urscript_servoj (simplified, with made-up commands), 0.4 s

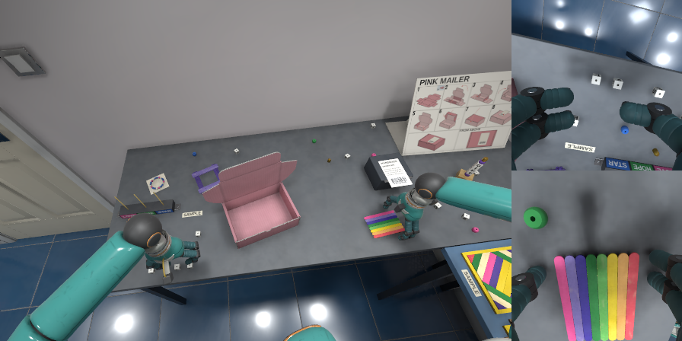R joints 47 92 -64 103 88 -62 -149, 368 -474 16, 0 -1 -100, -99 13 0, 98, tips 0 -58 146, 12 57 146, -12 57 147. L joints 79 65 -65 103 89 -89 -39, 463 229 140, 0 0 -100, 8 100 0, 38, tips 0 28 130, 12 -27 130, -12 -27 131. Torso joints 479. Base. Camera 204 59 848, 54 -16 -83, -35 -93 -5
right: servoj([0.8229, 1.6103, -1.1122, 1.7947, 1.5413, -1.0801, -2.5946])
right: rq_move(57)
right: set_thumb([0.000, -0.058, 0.146])
right: set_index([0.012, 0.057, 0.146])
right: set_middle([-0.012, 0.057, 0.147])
left: servoj([1.3843, 1.1280, -1.1419, 1.7982, 1.5579, -1.5464, -0.6833])
left: rq_move(178)
left: set_thumb([0.000, 0.028, 0.130])
left: set_index([0.012, -0.027, 0.130])
left: set_middle([-0.012, -0.027, 0.131])
set_torso([0.479])
set_base([0.000, 0.000, 0.0000])

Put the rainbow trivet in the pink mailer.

right: servoj([0.8193, 1.6127, -1.1135, 1.7998, 1.5346, -1.0715, -2.5903])
right: rq_move(85)
right: set_thumb([0.000, -0.052, 0.146])
right: set_index([0.012, 0.047, 0.147])
right: set_middle([-0.012, 0.050, 0.147])
left: servoj([1.3856, 1.1277, -1.1415, 1.7986, 1.5580, -1.5472, -0.6823])
left: set_thumb([0.000, 0.028, 0.129])
